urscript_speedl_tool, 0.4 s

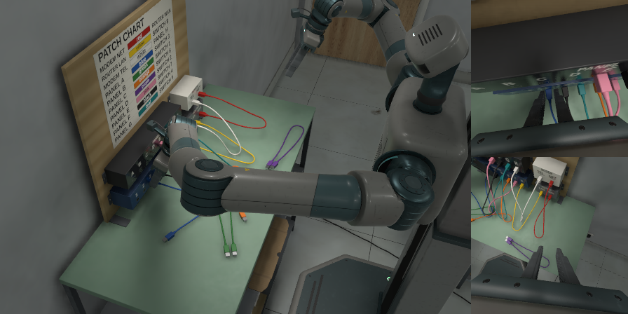R 205 795 1334, -37 93 3, 9 1 100, 34. L -231 983 970, -39 91 14, 34 0 94, 23. Base. Camera 1054, 1 67 74, 100 -2 0

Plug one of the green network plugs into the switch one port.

speedl(in_tool([-0.001, 0.000, -0.001, 0.00, 0.00, 0.00]), a=5) # right
rq_move(188) # right
speedl(in_tool([-0.001, 0.001, -0.037, 0.00, -0.01, 0.00]), a=5) # left
rq_move(211) # left
set_base([0.000, 0.000, 0.000])
